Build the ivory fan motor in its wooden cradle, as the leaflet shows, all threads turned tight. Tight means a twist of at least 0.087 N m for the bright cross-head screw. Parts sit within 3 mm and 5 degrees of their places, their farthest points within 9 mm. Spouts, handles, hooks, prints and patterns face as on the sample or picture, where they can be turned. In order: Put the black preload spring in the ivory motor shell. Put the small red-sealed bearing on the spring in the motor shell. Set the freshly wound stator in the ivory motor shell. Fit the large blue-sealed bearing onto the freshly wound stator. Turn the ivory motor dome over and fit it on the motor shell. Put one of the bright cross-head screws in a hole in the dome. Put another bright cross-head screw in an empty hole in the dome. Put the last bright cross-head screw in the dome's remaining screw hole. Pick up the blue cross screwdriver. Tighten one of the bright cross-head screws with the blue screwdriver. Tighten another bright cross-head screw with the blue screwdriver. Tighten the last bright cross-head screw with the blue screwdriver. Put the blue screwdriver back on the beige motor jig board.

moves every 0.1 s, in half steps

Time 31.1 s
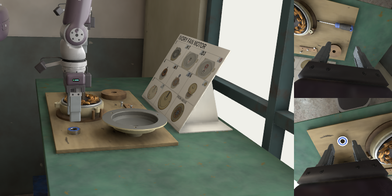C516 R453592510500600500471500596054e455464511 L443560611500600499471501596069e414441597

L493508526
hold
hold
hold
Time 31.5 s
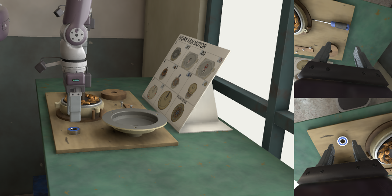C516 R453592510500600500471500596054e455464511 L443561614500600500471500596069e414442599

hold
R498512499
R498528499
R497538497
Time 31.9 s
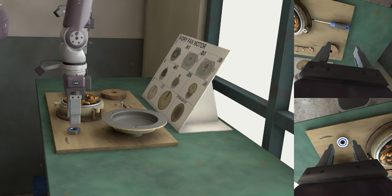C516 R453595510500600500471500596054e456467511 L443561614500600500471500596069e414442599

R498540499
R497532497
R497522497
R498510499
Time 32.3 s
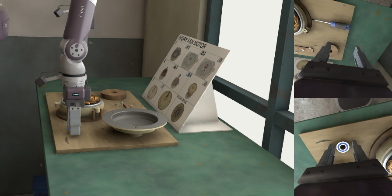C516 R452602510500600500471500596054e458475512 L443561614500600500471500596069e414442599

hold
hold
R498500499501500498460
R498500499500500500460
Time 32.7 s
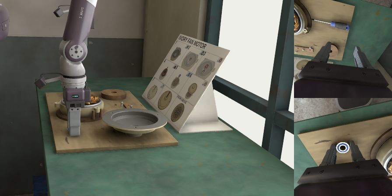C516 R452603510500600500471500596036e458475512 L443561614500600500471500596069e414442599

R498498499500500500460
R498498499500500500490
R498496499500500500490
R497482500500500500490
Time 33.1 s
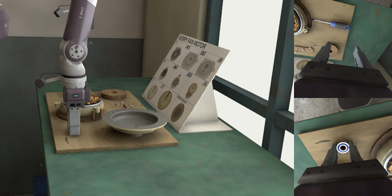C516 R452602510500600500471500596036e458475512 L443561614500600500471500596069e414442599

R497462503
R499438510
R500418518
R499410528
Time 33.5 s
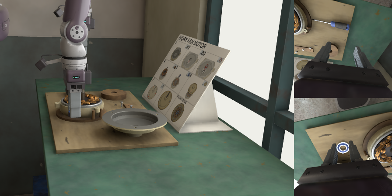C516 R453588513500600500471500596036e454463513 L443561614500600500471500596069e414442599

R500410537
R501414548
R501418557e441434510
R505426565e438446510
